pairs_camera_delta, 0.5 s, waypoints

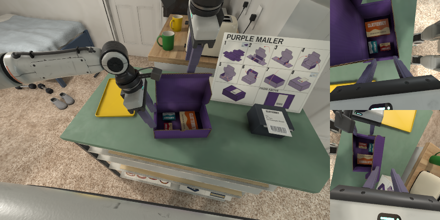R 83 -154 436, -1 39 92, -3 -92 39, 43. L -48 27 514, 27 59 76, 3 79 -62, 62. Base. Head 8 52. Camera 504, 0 -62 -79

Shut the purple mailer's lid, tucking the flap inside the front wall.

R: position x=+1 y=+47 z=+14 rotation rx=-0.2 ry=+0.0 rz=+0.0 | L: position x=-3 y=+8 z=+8 rotation rx=-0.5 ry=-0.8 rz=+0.5 grip=+1 | base forward=+0 left=+0 turn_left=+0.0
